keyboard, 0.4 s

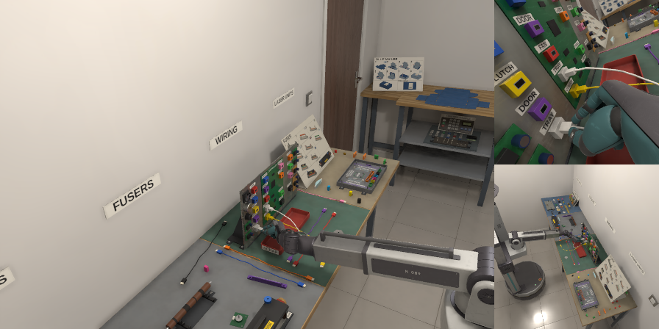R 8 1046 1331, -79 42 45, 52 7 85, 0, tips 12 42 121, 16 63 122, 6 36 83, -8 30 71, -17 31 64. Base. Camera 1964, -3 47 88, 100 6 0

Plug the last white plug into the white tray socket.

> w1 q1 index 0 -1 0 middle 0 0 -1
